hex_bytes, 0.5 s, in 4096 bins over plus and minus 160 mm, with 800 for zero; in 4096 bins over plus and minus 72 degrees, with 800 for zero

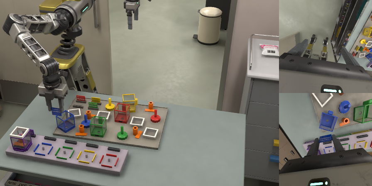R -365 984 1342, 0 100 1, 97 0 -23, 43. L -35 817 1877, 0 100 0, -25 0 -97, 110. Base. Camera 1123, 0 56 83, 100 0 0

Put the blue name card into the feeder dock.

4A57BB96080280080CA71800800800800800800000800800800
